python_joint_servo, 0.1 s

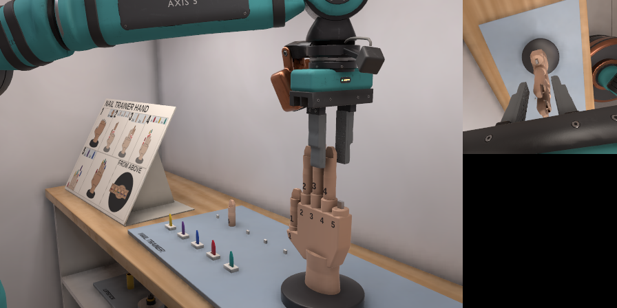R joints 6 1 85 0 94 -129, 654 -62 233, 0 0 -100, -84 -54 0, 36. Camera 525 -694 363, -1 98 -19, 100 1 -2
arm.servo_j([0.106, 0.009, 1.488, 0.005, 1.643, -2.244])
arm.gripper.move(0.036)

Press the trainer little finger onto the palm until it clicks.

arm.servo_j([0.107, 0.011, 1.475, 0.005, 1.655, -2.244])
